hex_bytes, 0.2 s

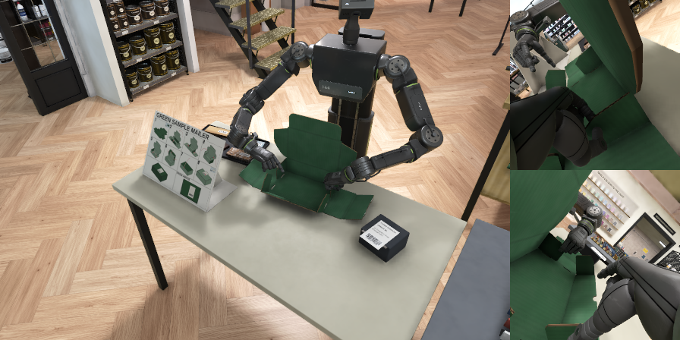R 30 907 1141, 34 91 -22, 71 -40 -57, 61, tips 13 -11 103, 13 89 104, 5 36 62, -8 34 55, -18 33 50. L 263 981 1096, -3 99 12, 89 8 -44, 0, tips 15 -31 90, 16 -42 91, 5 -38 53, -9 -36 47, -18 -35 43. Base. Camera 1023, -3 62 78, 100 5 0

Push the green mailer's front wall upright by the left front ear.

7B67B97B37767F981C3DD800800800800800800800800800800800800800800800800800800800800800FFF800800800800800800800800800800800800800800800800800800
